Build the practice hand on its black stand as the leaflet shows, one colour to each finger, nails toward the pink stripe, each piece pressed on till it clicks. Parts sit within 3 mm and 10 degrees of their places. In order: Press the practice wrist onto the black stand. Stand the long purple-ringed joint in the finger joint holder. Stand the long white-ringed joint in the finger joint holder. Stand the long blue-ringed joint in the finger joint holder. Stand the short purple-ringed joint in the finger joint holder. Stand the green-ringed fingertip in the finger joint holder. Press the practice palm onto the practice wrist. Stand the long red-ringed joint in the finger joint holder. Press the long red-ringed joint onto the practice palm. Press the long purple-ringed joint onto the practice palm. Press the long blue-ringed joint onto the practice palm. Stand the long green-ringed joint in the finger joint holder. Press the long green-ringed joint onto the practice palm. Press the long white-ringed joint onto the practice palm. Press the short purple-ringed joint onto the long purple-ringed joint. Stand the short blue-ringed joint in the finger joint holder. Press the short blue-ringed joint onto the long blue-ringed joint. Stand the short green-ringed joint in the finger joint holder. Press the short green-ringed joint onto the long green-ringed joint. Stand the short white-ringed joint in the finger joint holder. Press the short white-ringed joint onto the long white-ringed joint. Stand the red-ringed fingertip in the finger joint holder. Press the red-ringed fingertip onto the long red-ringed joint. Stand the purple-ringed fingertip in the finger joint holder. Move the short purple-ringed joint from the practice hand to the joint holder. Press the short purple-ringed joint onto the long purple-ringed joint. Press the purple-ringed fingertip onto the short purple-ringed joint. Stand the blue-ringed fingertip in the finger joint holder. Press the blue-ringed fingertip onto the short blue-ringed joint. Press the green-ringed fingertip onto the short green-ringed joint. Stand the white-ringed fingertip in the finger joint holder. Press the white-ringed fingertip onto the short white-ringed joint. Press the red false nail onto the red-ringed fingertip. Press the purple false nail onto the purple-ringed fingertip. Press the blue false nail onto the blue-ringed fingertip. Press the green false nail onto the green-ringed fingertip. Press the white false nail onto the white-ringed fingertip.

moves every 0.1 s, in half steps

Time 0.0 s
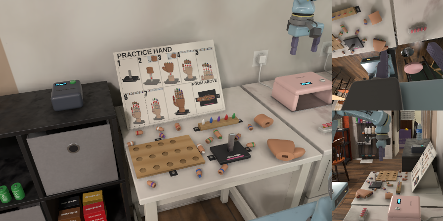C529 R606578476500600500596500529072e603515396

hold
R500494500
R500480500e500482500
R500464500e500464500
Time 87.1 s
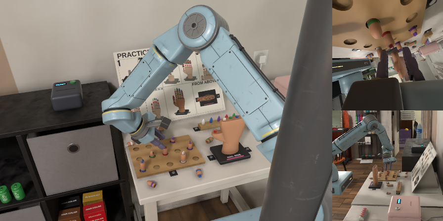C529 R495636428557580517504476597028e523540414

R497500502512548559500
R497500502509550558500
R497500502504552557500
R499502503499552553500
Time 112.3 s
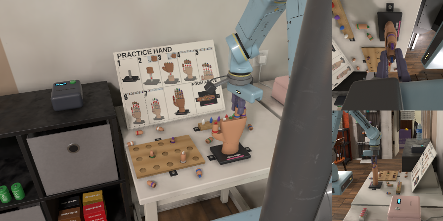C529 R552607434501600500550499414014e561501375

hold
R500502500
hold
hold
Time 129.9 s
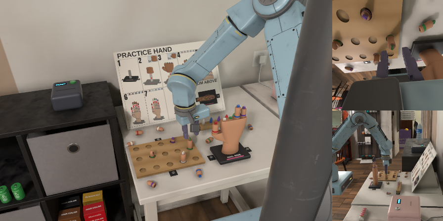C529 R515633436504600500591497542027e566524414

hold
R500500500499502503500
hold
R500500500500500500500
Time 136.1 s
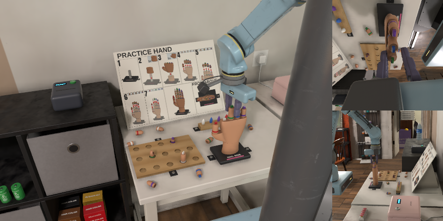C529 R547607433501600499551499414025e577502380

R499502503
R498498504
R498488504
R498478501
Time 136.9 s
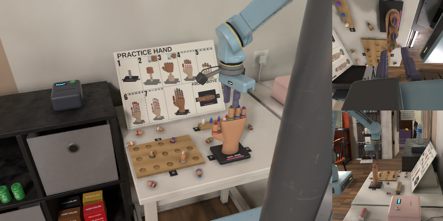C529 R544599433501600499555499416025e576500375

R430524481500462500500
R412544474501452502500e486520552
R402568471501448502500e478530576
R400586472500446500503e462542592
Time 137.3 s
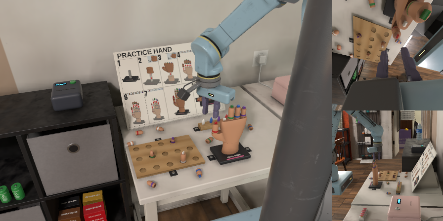C529 R526608427500600500579500439025e572504386

R406596473500450500503
R421594477501460502500
R449582483501472502500
R471568492500484500500
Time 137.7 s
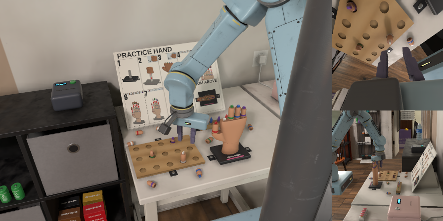C529 R509628422500600500594500466028e559515403

R489542498500494500500
R497520499
R502508499
hold
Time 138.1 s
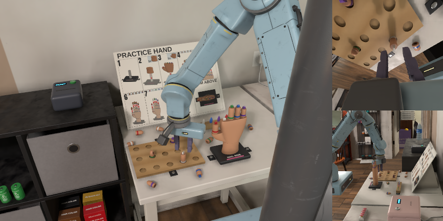C529 R508635422500600500595500469028e555518407

hold
hold
R503504498
R505512497
R503526498500498500500
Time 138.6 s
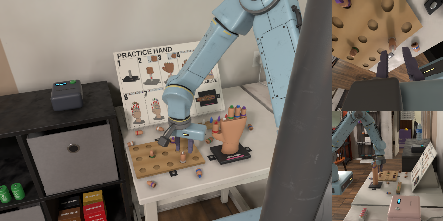C529 R508635422500600500595500469028e555519407

R502534499
R502528499
R502518499500500500481
R500508500
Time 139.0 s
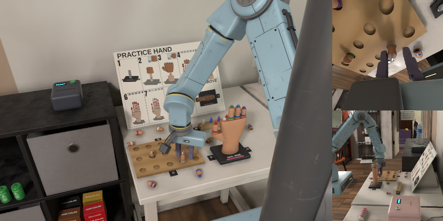C529 R509642421500600500595500470028e551522410

hold
hold
R500500500
hold
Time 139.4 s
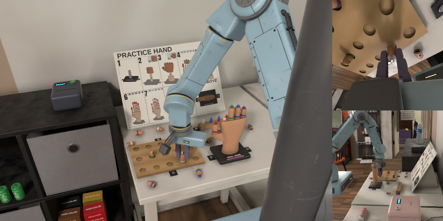C529 R509642421500600500595500470015e551522410

Re505502504
R500494500
R500482500
R500454500
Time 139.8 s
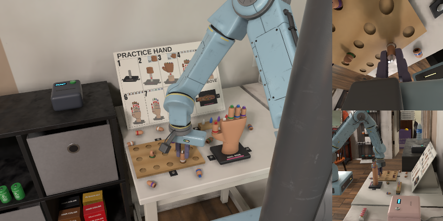C529 R509640421500600500595500470015e553521409

R502430499
R508410502500506500500
R520400506500514500500e557452441
R548398514498530501500
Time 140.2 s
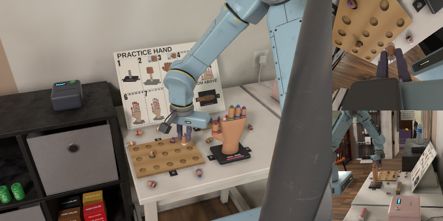C529 R511622422500600501594500465015e562511399

R577402524498548501500
R597422528500560500500
R605444529500568500500
R594472527500562500500
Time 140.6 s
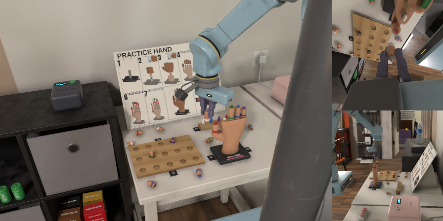C529 R530604428500600500571500429015e573502380

R574492521500546500500
R546502515500528500500
R522504507500514500500
hold
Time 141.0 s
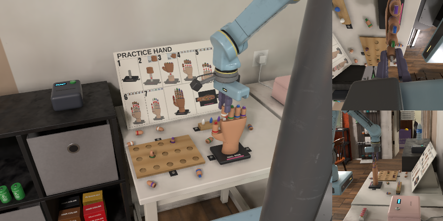C529 R541604431500600500552500414015e575501377

hold
hold
R501504502
R503508501498502501500
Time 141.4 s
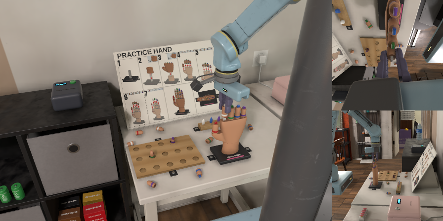C529 R541604431500600500551500414015e575501377

R503510501
R500512500
R500510500
R500508500
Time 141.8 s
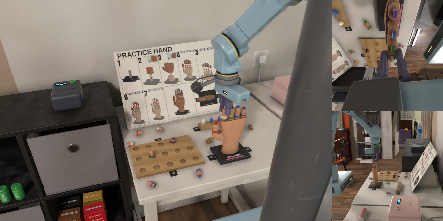C529 R541606431499600499551500414015e575502379

R500508500
Re507504507
hold
hold
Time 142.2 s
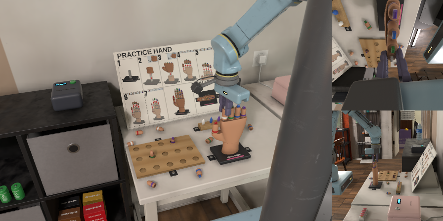C529 R541606431499600499550500414015e576502380

R500508500
R500510500
R500514500
R500520500
R500520500
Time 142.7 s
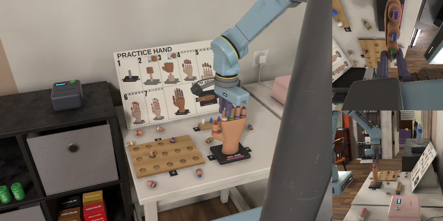C529 R541608431499600499551500414015e576502381

hold
R501512502
R501508502
R500504500
R500500500
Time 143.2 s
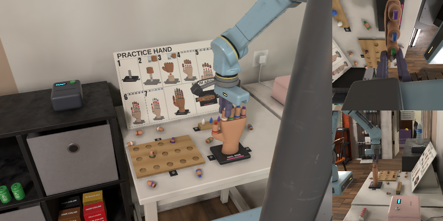C529 R541608431499600499551500414015e576502381

hold
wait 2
R501500502500500500510
hold
hold
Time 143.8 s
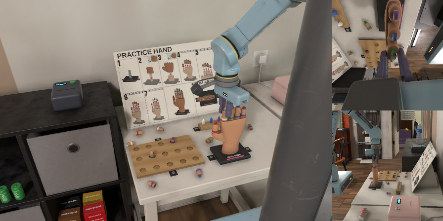C529 R542607431499600499551500414022e576502380

hold
hold
R498502501
R496500505
R496488505
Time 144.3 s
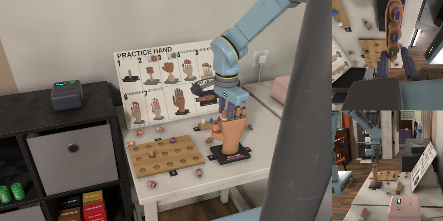C529 R541608432499600499551500414025e576502381

R498472501
R499454498500502500500
R495446503500504500500
R476464511500512500500
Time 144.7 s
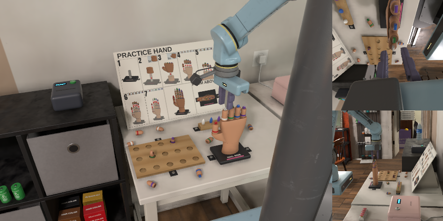C529 R541600432499600499550500413025e575500375

R456496521500522500500
R434534534500536500500
R418558539500544500500
R405580545500550500500e451554608
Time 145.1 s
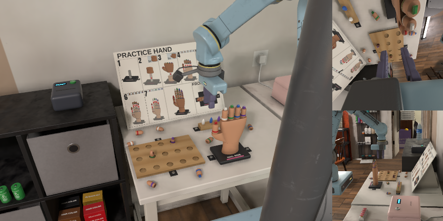C529 R527604438500600499527499404025e570505387

R399596547502554499500e433566610
R404606543502550499500
R415608538501544502500
R444596527501530502500
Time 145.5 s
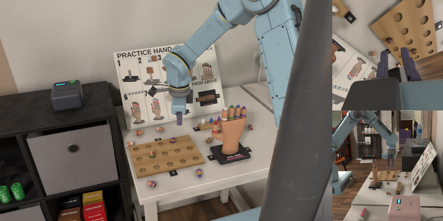C529 R507626448500600499489499401025e554520409

R471584514503516501500
R489558505
R498530501
R501512502500500500500
